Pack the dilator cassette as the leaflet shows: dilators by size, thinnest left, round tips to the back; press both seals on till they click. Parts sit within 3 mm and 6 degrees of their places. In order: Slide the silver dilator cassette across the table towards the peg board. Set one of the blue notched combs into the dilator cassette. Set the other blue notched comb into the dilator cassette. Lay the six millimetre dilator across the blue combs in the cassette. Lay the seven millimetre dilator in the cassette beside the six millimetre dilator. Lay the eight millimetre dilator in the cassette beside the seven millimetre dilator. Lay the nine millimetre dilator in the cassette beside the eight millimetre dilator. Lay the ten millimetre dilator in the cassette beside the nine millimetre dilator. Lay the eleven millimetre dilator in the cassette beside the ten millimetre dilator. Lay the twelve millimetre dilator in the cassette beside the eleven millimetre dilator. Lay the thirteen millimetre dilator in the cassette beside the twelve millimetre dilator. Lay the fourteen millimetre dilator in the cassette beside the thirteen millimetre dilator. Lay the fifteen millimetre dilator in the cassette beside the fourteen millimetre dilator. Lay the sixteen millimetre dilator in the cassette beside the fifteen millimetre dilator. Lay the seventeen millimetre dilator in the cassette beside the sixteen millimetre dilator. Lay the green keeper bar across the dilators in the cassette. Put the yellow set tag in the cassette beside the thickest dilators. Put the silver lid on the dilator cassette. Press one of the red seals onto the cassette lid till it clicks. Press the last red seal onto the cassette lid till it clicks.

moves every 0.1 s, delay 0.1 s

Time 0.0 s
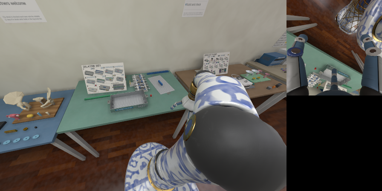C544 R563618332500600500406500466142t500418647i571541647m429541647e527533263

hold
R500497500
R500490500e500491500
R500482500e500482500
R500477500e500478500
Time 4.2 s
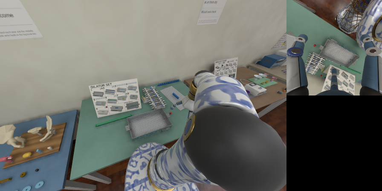C544 R562618333500600500406500466142t500418647i571541647m429541647e527533263

R475521520t500512500i490494500m510494500
R467529524t500511500i490495500m510495500
R460533524t500509500i491495500m509495500
R454533521t500506500i491495500m509495500
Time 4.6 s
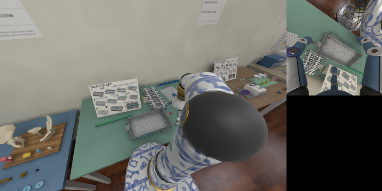C544 R551628341500600499406500466123t500430647i560535647m440535647e528532270

R451531517t500505500i491494500m509494500
R449530513t500505500i491495500m509494500
R447528510t500506500i491495500m509495500
R444527506t500507500i491495500m509495500
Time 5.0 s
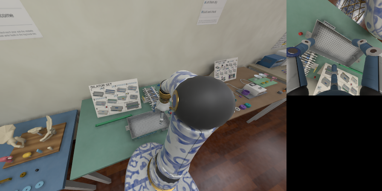C544 R530642348501600499406501466103t500437647i550529647m450529647e527533281

R443524502t500508500i490494500m510495500
R443522498t500508500i490494500m510494500
R442520496t500508500i491495500m509495500
R442519494t500508500i496497500m504497500
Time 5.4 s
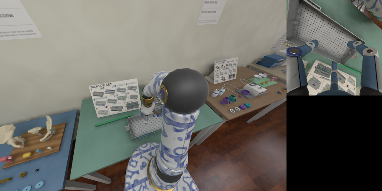C544 R506652349501600500406501466080t500447647i539523647m461523647e522534291

R444519493t500508500i497498500m503498500
R448521493t500503499i498499499m502499499
R460523494500500502500t500508498i486492496m514492496
R475524497t500502500i499500500m501500500
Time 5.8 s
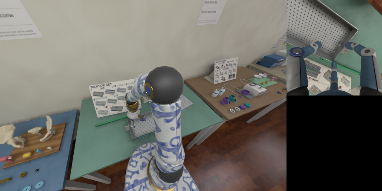C544 R483661347501600500406501466068t500454647i535520647m465520647e514538300

R488520498t500505500
R495515499
R499509500
R500506500
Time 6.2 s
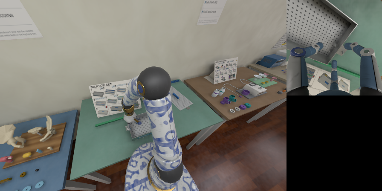C544 R478669346500600500406500466063t500459646i534520647m466520647e508541306

hold
hold
hold
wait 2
R508507504500501500500
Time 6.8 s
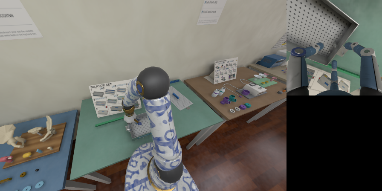C544 R478670346500600500406500466064t500460646i534520647m466520647e508542307

R514514507
R512518506500501500500
R505518502
R498514499
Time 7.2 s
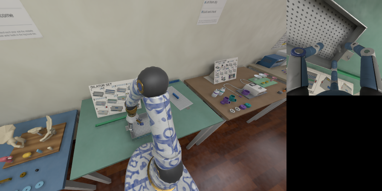C544 R482675348500600500405500467064t500460646i534520647m466520647e507544311

R494508498
R489503495
R483500493
R474500489m500503500
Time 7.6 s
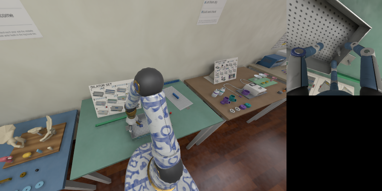C544 R480679347500600500405500467062t500460646i534517647m465517647e505546314

R467501486500500500500i503506500m499506500
R464501484i503509501m499510501
R464501485i504510501m499511501
R464501485i504511501m499512501
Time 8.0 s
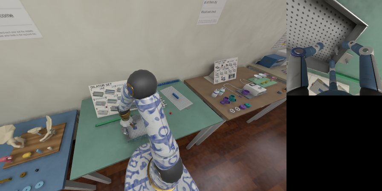C544 R469678343500600500405500468059t500460646i533511645m466512646e499547312

R464501484i504512501m497511501
R464501484i504513501m497512501
R465501484i503513501m497512501
R464501485i503514501m497512501
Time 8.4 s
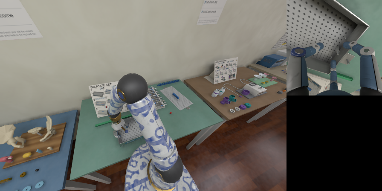C544 R456679337500600500405500468061t500460646i534515646m466517646e491549309

R464501484i503514501
R464501484i503513501
R464501484i504512501
R464501485
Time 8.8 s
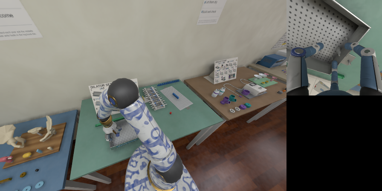C544 R442679331500600500405500468064t500460646i534520646m465522647e484551306

R465501485
R465501484m498505500
R464501484m498504500
R464502484i505509500
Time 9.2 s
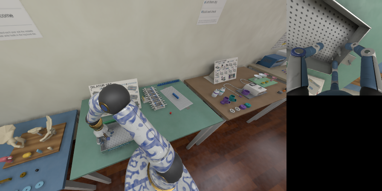C544 R428678326500600500405500467065t500460646i534521647m465523647e477555303

R464502484i505509501m498503501
R464502484m498503501
R463502483i505509501m498503501
R464502483
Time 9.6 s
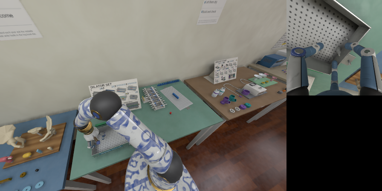C544 R415678320500600500405500467064t500460646i534520647m466521647e470560301

R464502484
R464502484m498504500
R466502485
R473502487i505511500
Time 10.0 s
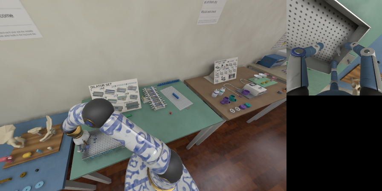C544 R401678314500600500406500467063t500460646i534519647m466520647e463566298

R480502490
R486502493500501500500
R489502495
R493502496
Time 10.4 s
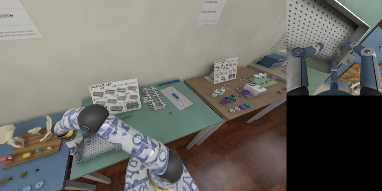C544 R394678311500600500405500468063t500460646i534519646m466520647e459571296

R495502497500500500500i505512501
hold
hold
R499495498
R501488499e504492495
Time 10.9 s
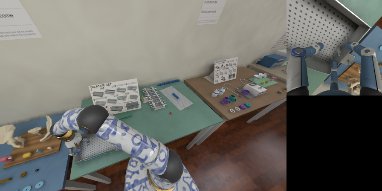C544 R392678311500600500405500467064t500460646i535519647m466520647e458571296

R501482499e505490494
R500479499m500499500
R500482500i501502500m501497500
R500487500i497493499
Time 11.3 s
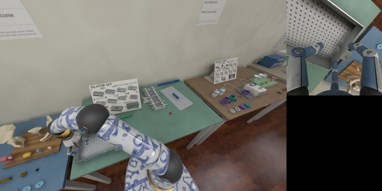C544 R393672311500600500405500467072t500460646i539530647m464524647e461567294

R500492500i496490499
R500494500
Rm501499500
hold
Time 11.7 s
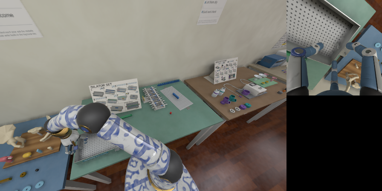C544 R393668311500600500405500468066t500460646i536522647m465521647e462566294

hold
hold
hold
R504488506500504500500t500505500i495497500m505497499
R508475514500508500500t500511500i491494500m510494499
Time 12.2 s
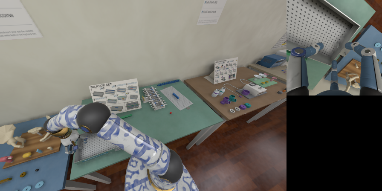C544 R394667311500600500405500468065t500460646i535521647m465520647e462566294

R516468528501516500500t500511500i490494500m510494500
R522468540501524500500t500508498i490494497m511494497
R526467547501528501500t500501500i499499500m500499500
R528468548501529501500t500503500i496498499m504497499
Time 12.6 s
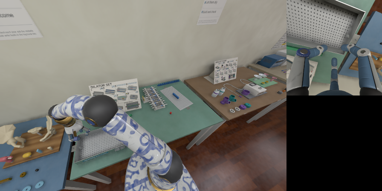C544 R401654324499600501400499495040t500471645i524514645m477514645e469559296

R528468549502529501500t500514496i483490493m516490493
R527468549502529500500t500500501i500500501m500500501
R527468549501530501500t500505499i494497499m506497499
R528469548501529501500t500493503i509505504m491506504
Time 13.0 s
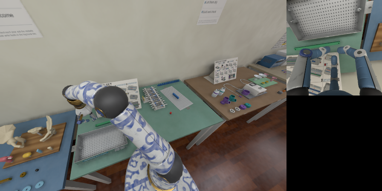C544 R413640345498600504407497538025t500477645i517510644m483509644e477553299

R528468549501529501500
R527468549501529501500
R527469548501529502500
R527470547501528502500t500499500
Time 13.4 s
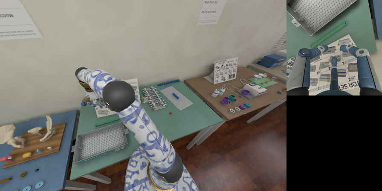C544 R425626365498600506432494573038t500473647i523513646m477514646e482552304

R523474540501524502500
R517480531501519501500
R512486521501513501500
R508490513501508501500
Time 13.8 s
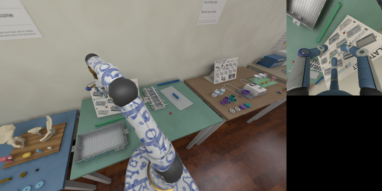C544 R434616381497600508460492591039t500472647i524514646m476514646e484554310

R504493507500504500500
R502495504500502500500
hold
R501499501
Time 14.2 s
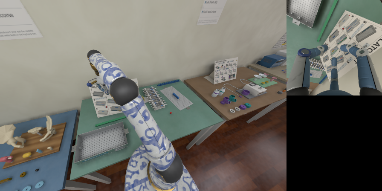C544 R436613383497600508465492593039t500472647i524514646m476514646e485555313

hold
hold
hold
B505498500
B512493499
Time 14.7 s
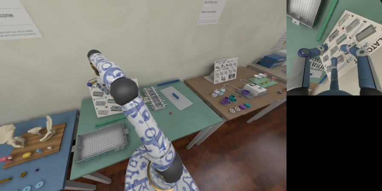C544 R436613384497600508465491593039t500472647i524514646m476514646e485555313

B520488499
B527483498
B533480498
B537477498
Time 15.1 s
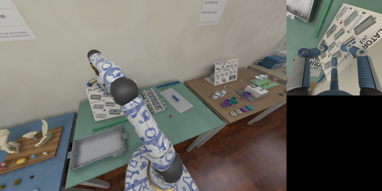C544 R436613384497600508465491593039t500472647i524514646m476514646e484555311

B539476498
B539476498
B537478498
B533480498
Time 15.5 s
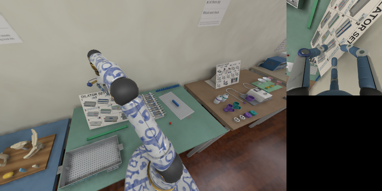C544 R436614384497600508465491593039t500472647i524514646m476514646e484555310

B527483498
R500499499 B520487499
B513492499
B507497499
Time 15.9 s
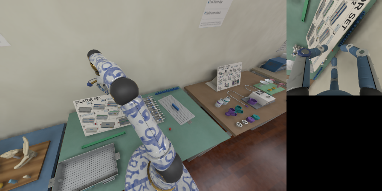C544 R435613384497600508465492593039t500472647i524514646m476514646e484555312

B509500499
B517499499
B526498499
B530498499
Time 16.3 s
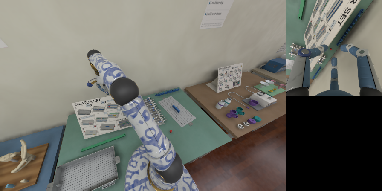C544 R435613384497600508465491593039t500472647i524514646m476514646e485555312

B531499499
B527499499
B520499499
hold
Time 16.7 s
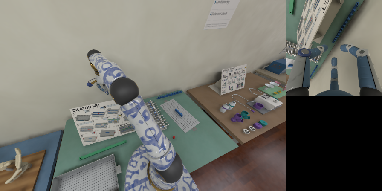C544 R436614383497600508465492593039t500472647i524514646m476514646e485555311

hold
hold
hold
hold
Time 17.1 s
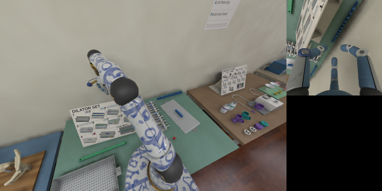C544 R435613384497600508465491593039t500472647i524514646m476514646e485555313

hold
hold
hold
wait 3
R498507504
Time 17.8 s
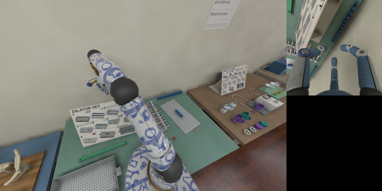C544 R435613384497600508465491593039t500472647i524514646m476514646e485555313

R496517508501499500500
R494532512502498500500
R492545514502497501500
R491554513502497501500
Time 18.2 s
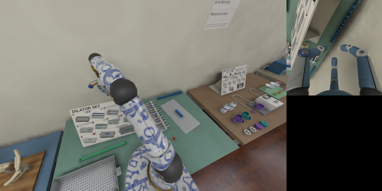C544 R434621387497600509464490593039t500472647i524514646m476514646e483558315

R491559511502498501500
R492560507503500501500
R492561504
R489560504502502501500
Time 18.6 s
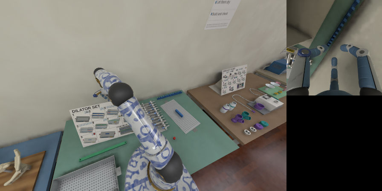C544 R430645392496599511462488591039t500472647i524514646m476514646e478566320

R487556506502504502500
R488546508502504502500
R491535508502503501500
R494525506501502501500
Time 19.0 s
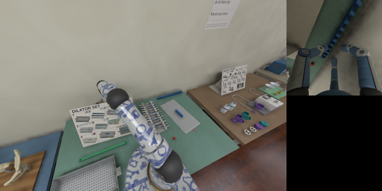C544 R426668394495599514466486593039t500472647i524514646m476514646e472577324

R497516503
R499509501
R500506500
R500503500
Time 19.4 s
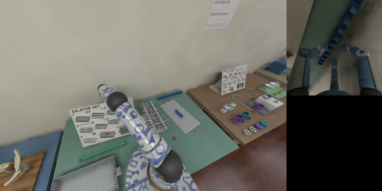C544 R424676396495599514467485593039t500472647i524514646m476514646e470583326

hold
hold
hold
hold
R498508500
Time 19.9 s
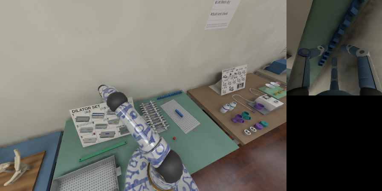C544 R424677396495599515467485593039t500472647i524514646m476514646e470583326

R497516500501499500500
R498518500
R500516499
R501511499
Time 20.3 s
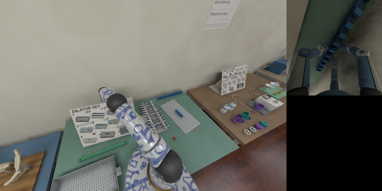C544 R423683396495599515466484593039t500472647i524514646m476514646e469586327

R500507500
R500503500
R500501500
Rt500503500i498499500m502499500
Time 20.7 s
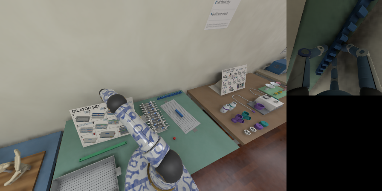C544 R423686396495599515466484593039t500472647i524514646m476514646e469588328

Rt500509500i493496500m506496500
Rt500511500i490494500m510494500
Rt500504498i495497498m505497498
Rt500501500i499500500m501499500
Ri497498500m503498500
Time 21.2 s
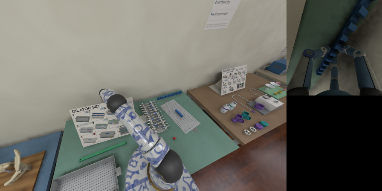C544 R423686396495599515466484593024t500480647i517510647m483510646e469588328

Rt500506498i494496498m506496498
Rt500512495i486492493m513492493
Rt500516492i482489489m517489489
hold
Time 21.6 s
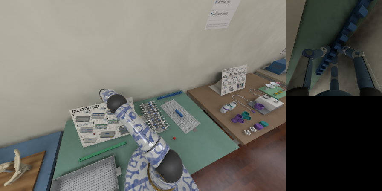C544 R423686396495599515466484593018t500481646i513509645m487509645e469588328

Rt500515493i490491493m511491493
Ri491492494
hold
R500498500
R500487500
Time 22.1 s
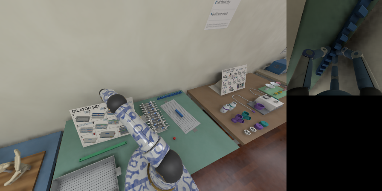C544 R423686396495599515466484593012t500481646i508508643m491508643e469588328

R500473500
R500459498500501500500
R498449495
R496442491499502500500i491491494m509491494
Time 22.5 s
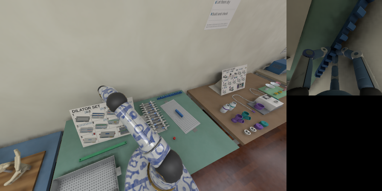C544 R423676396495599516467484593012t500481646i509508643m491508643e470582326

R495439488499504500500
R493439484499504500500
R491440480499504500500
R490442477499504499500
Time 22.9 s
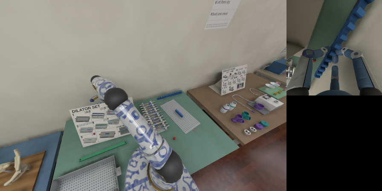C544 R421651391495599515471484594012t500481646i509508643m492508643e473571319

R488444474t500516493i491490494m508490495
R486445471
R486447467499498499500
R486452461499492498500
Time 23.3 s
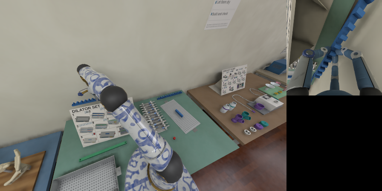C544 R416627380496599515474484595011t500481646i508507643m492508643e474563311

R486459454500487497500
R489472447500479496500
R492484443500472495500e506480469
R496496444500469494500
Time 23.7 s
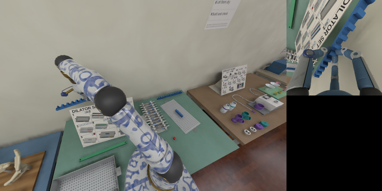C544 R410610361497599515456485589011t500481647i508507644m492507643e476555302

R498504446500467494500
R500510449499467495500
R502513450499466495500t500517491i492490493m507490494
R503516453500467495500
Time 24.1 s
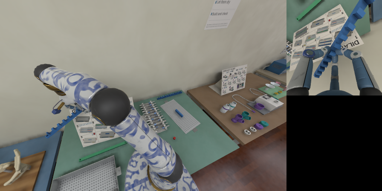C544 R409611338498599514419490558011t500481647i508507644m492507643e481547290

R503517454500467495500
R503518454499467495500
R504519455499467495500
R504520456499466495500i493489494m506490494
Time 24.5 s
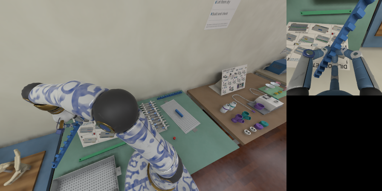C544 R410618319499599513401497513011t500481647i508507643m492507643e487543284

R504520457500467495500
R504520456500467495500
R504520456499467495500
R504520457499467495500
